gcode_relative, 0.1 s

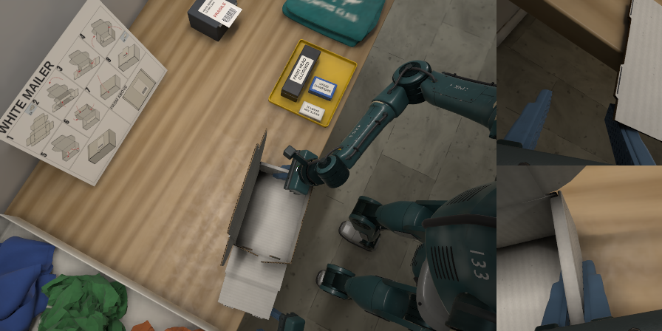R 459 -43 828, 57 8 -82, 14 -99 0, 9. L 318 335 767, 70 -1 -72, 24 -94 24, 56. Base. Camera 424 206 1824, 12 -22 -97, -89 -45 -1

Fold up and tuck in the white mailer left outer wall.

T1 G91 G1 X0.0 Y0.0 Z0.0 A0.0 B0.0 C0.0 S0.0
T2 G91 G1 X0.9 Y-0.1 Z0.5 A0.0 B0.0 C0.0 S55.6
